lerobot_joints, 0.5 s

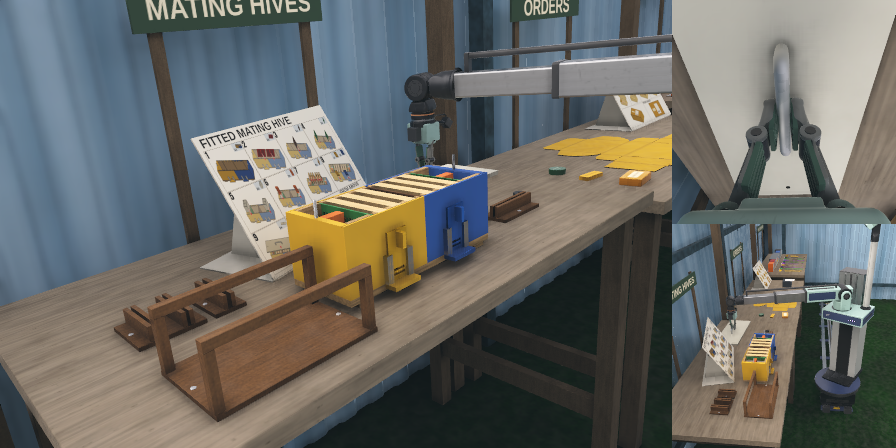R joints 47 89 219 219 0 -89 -74, 657 -661 45, 0 0 -100, -45 89 0, 10. Torso joints 644. Camera 1206 748 408, -19 -93 -31, -97 23 -10
{"j1.pos": 47.5, "j2.pos": 89.3, "j3.pos": 218.6, "j4.pos": 218.6, "j5.pos": 0.1, "j6.pos": -89.4, "j7.pos": -74.1, "grip.pos": 11, "t1.pos": 643.6}

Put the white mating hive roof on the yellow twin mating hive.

{"j1.pos": 46.5, "j2.pos": 96.5, "j3.pos": 217.5, "j4.pos": 217.5, "j5.pos": 0.1, "j6.pos": -96.5, "j7.pos": -73.2, "grip.pos": 1, "t1.pos": 643.8}
